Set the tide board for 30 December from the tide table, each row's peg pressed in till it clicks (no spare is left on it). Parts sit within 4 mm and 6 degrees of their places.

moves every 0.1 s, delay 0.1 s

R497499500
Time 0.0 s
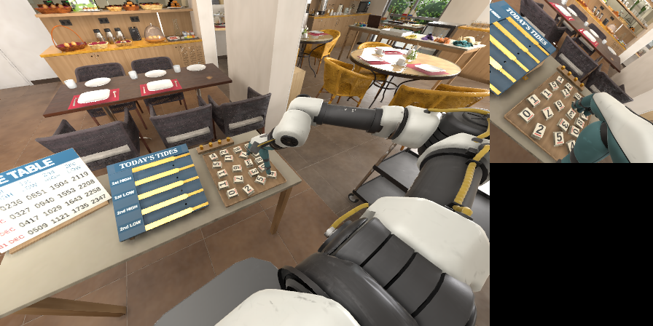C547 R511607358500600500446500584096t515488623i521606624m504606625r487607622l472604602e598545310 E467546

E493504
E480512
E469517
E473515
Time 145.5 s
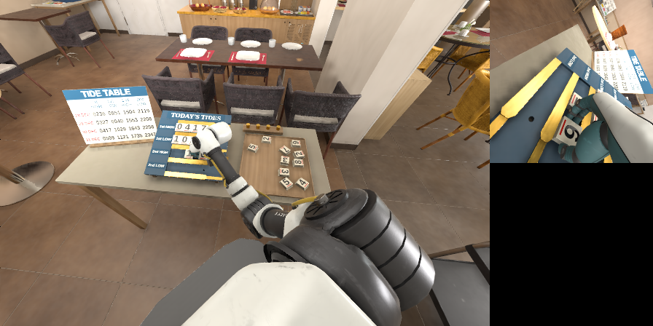C551 R453645380503594534400500510034t515522624i524571625m506571625r490543556l478542551e512621299 E460550

Rt500501500i500499500m500499500
R501494497t500498500i500502500m500502500
R501489495t500496500i500504500m500504500
R502481493500499500500t500494500i500508500m500508500r500499502l500499501
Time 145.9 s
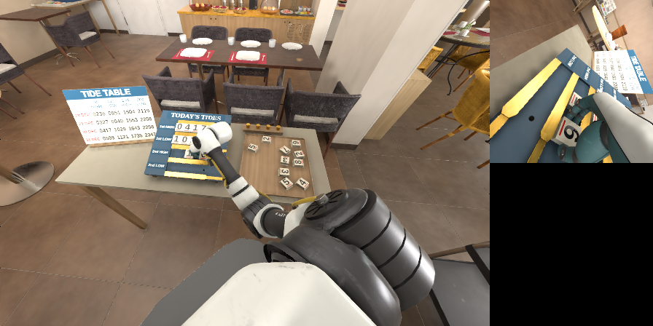C551 R453644380503594534400500510038t515519624i524573625m507573625r490543556l478542551e512621299 E460550

R505476492499498500500t500494500i500507500r500497503l500500503
R516475492498496500500t500497500i500504500m500504500r500498506l500499503
R527478494497494501500r500499504l501498506
R540484495496490500500r500500503
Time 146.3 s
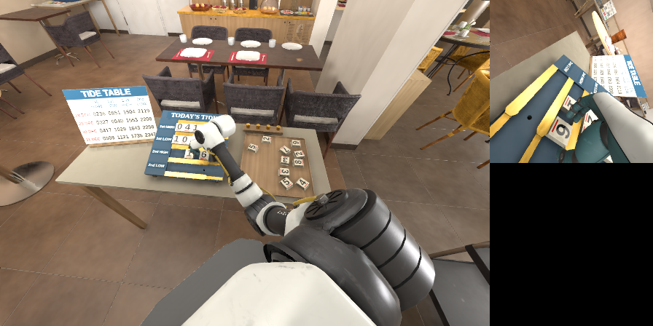C551 R457635377502594533400500506051t515514624i524579625m507580625r490540560l478541554e515621300 E460550

R548490496496487500500r500500502l500500503
R553495496495485499500r500500502l500500502
R554498495494485499500r500500502
R554501494493484499500r500500502
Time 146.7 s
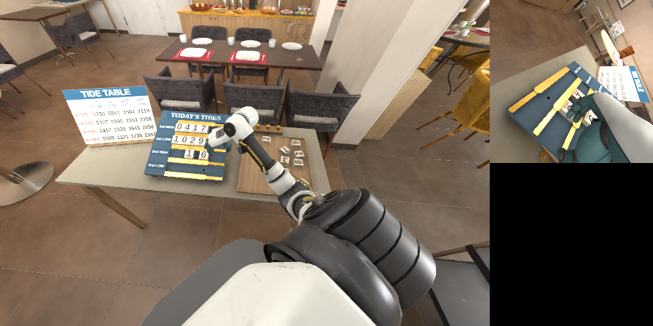C551 R476632376497596527401500488050t515514624i524579625m507580625r490540563l478540558e541617309 E460550

R556504494493484498500r500500502
R560507495493484498500r500500502l501500501
R564510496493483497500
R568513497493482497500
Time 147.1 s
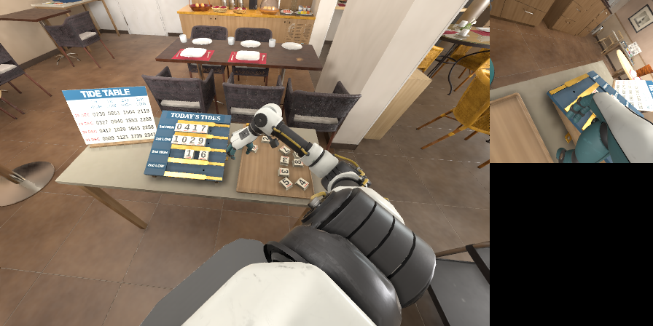C551 R499635373495598517406501466050t515514624i524579625m507580625r490540565l479539559e571598315 E460550

R570515499493482497500
R571518500494482496500
R569521499494482496500
R562523496494483496500
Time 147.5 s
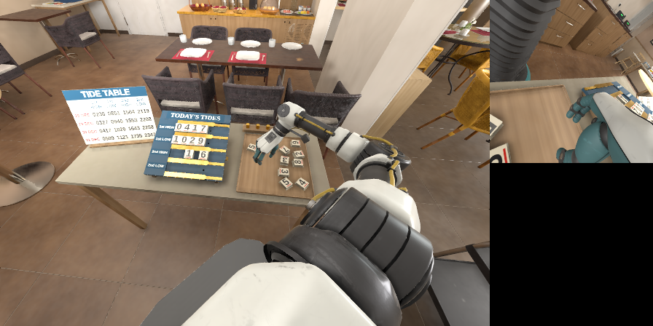C551 R527642373496600508418502443050t515514624i524579625m507580625r490540566l479539560e584580317 E460550

R552522495495486497500
R537516494496490498500
R523511495497493498500
R510505496
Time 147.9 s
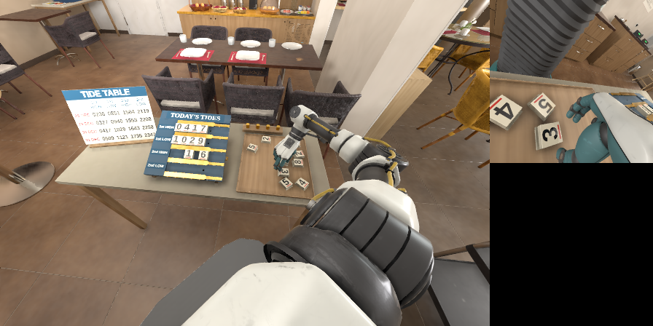C551 R546650371498600501429499430050t515514624i524579625m507580625r490540566l479539560e583581317 E460550

hold
hold
hold
B496500500
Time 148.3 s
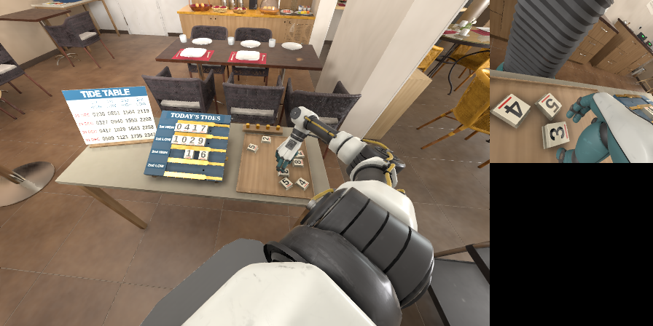C551 R548651371499600500430500428050t515514624i524579625m507580625r490540566l479539560e583583317 E460550

B484498500
R501498498500500500500 B469496499
R504497495 B457495499
B453494499
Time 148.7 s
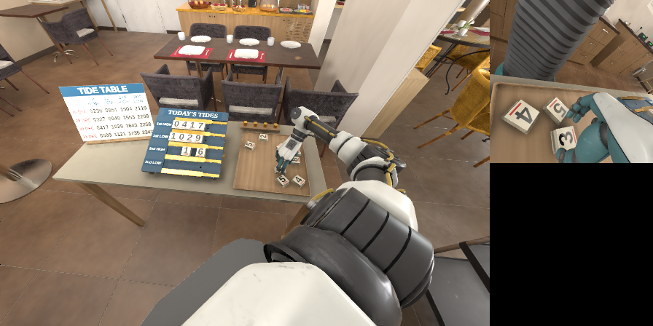C552 R549651370500600499430499428050t515514624i524579625m507580625r490540566l479539560e583583316 E460550

B457495499
B468496499
B485498500
hold
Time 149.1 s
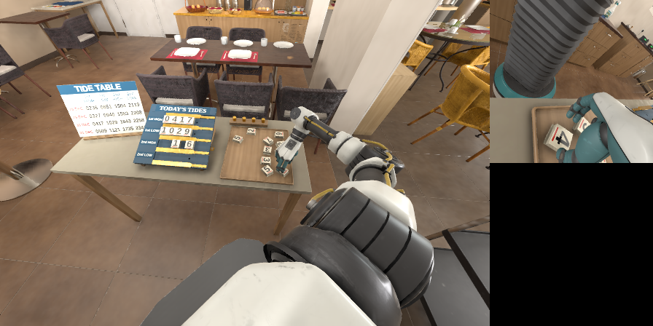C551 R547651372499600501430500428050t515514624i524579625m507580625r490540566l479539560e579583320 E460550

hold
hold
hold
hold
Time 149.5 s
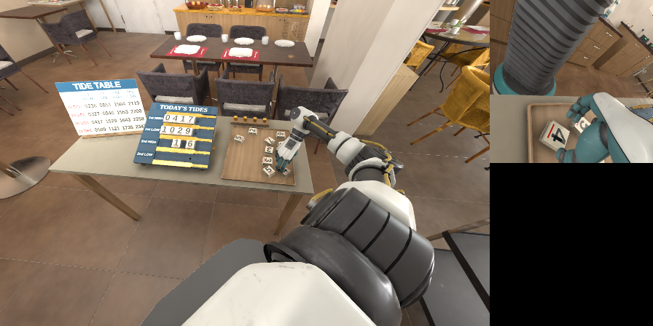C551 R548651370500600500430499428050t515514624i524579625m507580625r490540566l479539560e583584316 E460550

hold
hold
hold
R498501500
